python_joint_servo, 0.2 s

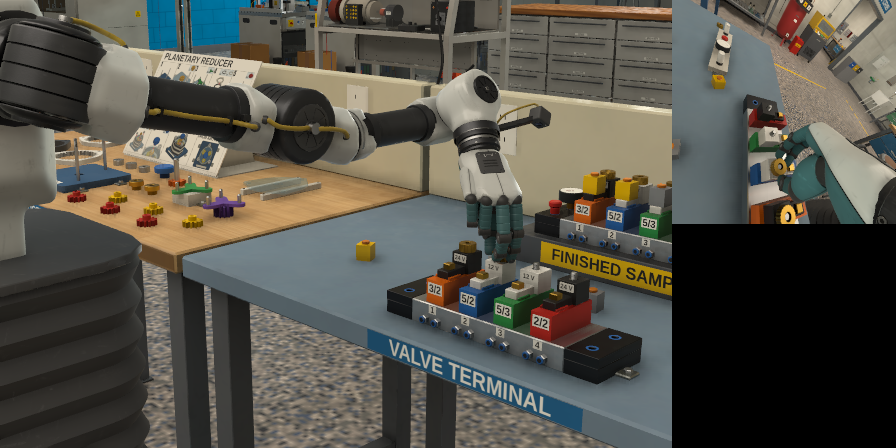R joints 71 0 21 -33 -109 118, 599 -327 113, 0 -1 -100, -55 -84 0, 16, tips 6 33 123, 24 66 126, 5 62 125, -10 43 56, -22 42 51. Torso joints 354. Base. Camera -461 -1141 513, 65 71 -26, 73 -68 -1
arm.servo_j([1.241, -0.009, 0.362, -0.572, -1.907, 2.060])
arm.gripper.move(0.016)
arm.move_thumb(0.006, 0.033, 0.123)
arm.move_index(0.024, 0.066, 0.126)
arm.move_middle(0.005, 0.062, 0.125)
arm.move_ring(-0.010, 0.043, 0.056)
arm.move_little(-0.022, 0.042, 0.051)
torso.move(0.354)
base.move(0.000, 0.000, 0.000)

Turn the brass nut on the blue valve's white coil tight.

arm.servo_j([1.243, -0.006, 0.360, -0.567, -1.905, 2.055])
arm.gripper.move(0.027)
arm.move_thumb(0.009, 0.026, 0.123)
arm.move_index(0.024, 0.072, 0.126)
arm.move_middle(0.006, 0.069, 0.125)
arm.move_ring(-0.010, 0.042, 0.056)
arm.move_little(-0.022, 0.041, 0.053)
